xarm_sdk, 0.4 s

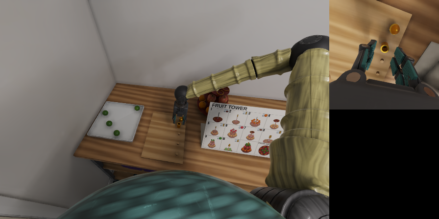R 627 -227 89, 0 0 -100, -37 -93 0, 48. Base. Head -13 50. Camera 125 -18 822, 63 -14 -76, -22 -98 0
arm.set_servo_cartesian([627.2, -226.8, 88.8, 179.8, 0.1, -21.7])
arm.set_gripper_position(363)
base.move(0.0, 0.0, 0.0)
head.move(-12.6, 49.7)

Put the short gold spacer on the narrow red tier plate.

arm.set_servo_cartesian([626.7, -229.0, 57.0, 179.7, 0.3, -21.8])
